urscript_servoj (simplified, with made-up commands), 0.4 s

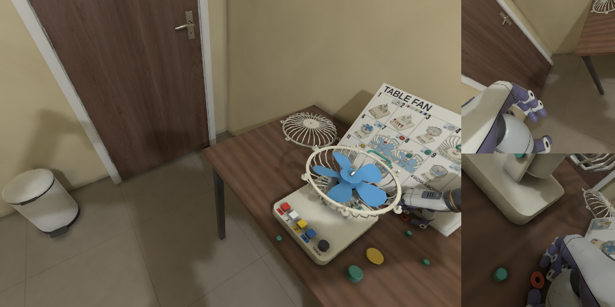R joints 59 53 -77 47 125 -58 -84, 593 -452 -3, 0 -1 -100, 53 85 -1, 21, tips 16 22 107, 17 72 107, 6 43 74, -10 40 66, -21 39 59. L joints 90 118 -46 127 110 -87 15, 281 450 426, 0 -1 -100, -100 0 0, 26, tips 15 -26 124, 24 -67 126, 6 -67 125, -10 -40 66, -22 -39 59. Torso joints 681. Base. Head 10 44. Camera 132 14 637, 71 13 -69, 17 -98 0
right: servoj([1.0221, 0.9320, -1.3376, 0.8143, 2.1748, -1.0202, -1.4673])
right: rq_move(200)
right: set_thumb([0.016, 0.022, 0.107])
right: set_index([0.017, 0.072, 0.107])
right: set_middle([0.006, 0.043, 0.074])
right: set_ring([-0.010, 0.040, 0.066])
right: set_little([-0.021, 0.039, 0.059])
left: servoj([1.5644, 2.0678, -0.8026, 2.2190, 1.9167, -1.5265, 0.2599])
left: rq_move(185)
left: set_thumb([0.015, -0.026, 0.124])
left: set_index([0.024, -0.067, 0.126])
left: set_middle([0.006, -0.067, 0.125])
left: set_ring([-0.010, -0.040, 0.066])
left: set_little([-0.022, -0.039, 0.059])
set_torso([0.681])
set_base([0.000, 0.000, 0.0000])
set_head([0.1753, 0.7644])

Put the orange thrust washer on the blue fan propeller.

right: servoj([1.0218, 0.9355, -1.3378, 0.8195, 2.1735, -1.0170, -1.4653])
right: rq_move(218)
right: set_thumb([0.017, 0.027, 0.107])
right: set_index([0.017, 0.068, 0.108])
right: set_middle([0.006, 0.044, 0.075])
right: set_little([-0.020, 0.039, 0.060])
left: rq_move(183)
left: set_middle([0.006, -0.068, 0.125])
left: set_little([-0.021, -0.039, 0.059])
set_base([0.000, 0.000, -0.0003])
